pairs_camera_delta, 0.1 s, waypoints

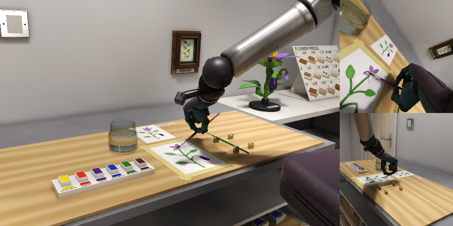R 86 58 918, 19 88 43, -51 -28 81, 0, tips 17 37 106, 19 53 109, 7 44 65, -10 42 58, -21 40 53. Base. Camera 359, 4 -96 -28

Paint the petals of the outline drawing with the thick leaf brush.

position x=-2 y=+2 z=-8 rotation rx=+0.2 ry=+0.2 rz=-0.4 grip=+1 thumb thumb_x=+1 thumb_y=+2 thumb_z=-2 index index_x=+0 index_y=-3 index_z=-3 middle middle_x=+0 middle_y=+0 middle_z=+1 ring ring_x=+0 ring_y=+0 ring_z=+0 little little_x=+1 little_y=+0 little_z=+0 | base forward=-1 left=+0 turn_left=+0.0
